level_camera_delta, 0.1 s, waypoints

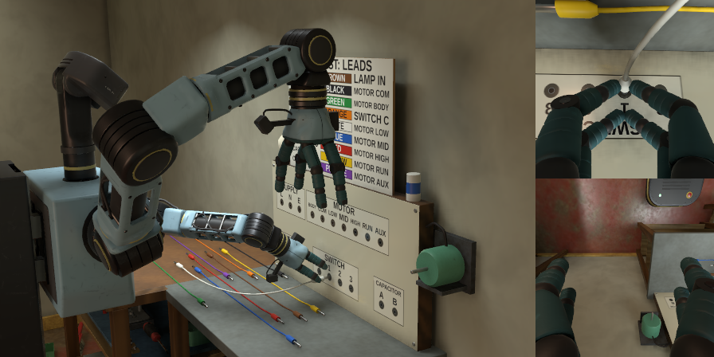R 59 248 1090, 0 100 0, -47 0 88, 112, tips 19 -66 131, 19 66 131, -19 66 131, -19 -66 131. L 112 604 1713, 68 63 38, -48 0 88, 7, tips 18 12 130, 19 -11 131, -19 -8 129, -19 7 129. Base. Camera 691, -1 20 98, 100 3 0

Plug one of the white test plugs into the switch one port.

R500500501500500500500m500500500 L501501500501500498515t500507500i500493500m500491501r500510501 B500500500
